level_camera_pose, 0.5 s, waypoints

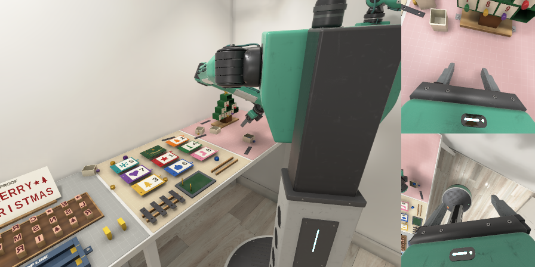R 720 122 1000, 0 100 0, 98 0 -20, 110. L 256 526 1219, -42 80 43, 72 0 70, 66. Base. Camera 1366, -2 43 90, 100 6 0
R680531500500600500598500480110 L564632555458580543572500570066 B500500500

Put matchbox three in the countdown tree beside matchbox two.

L569634522457579544572500570066
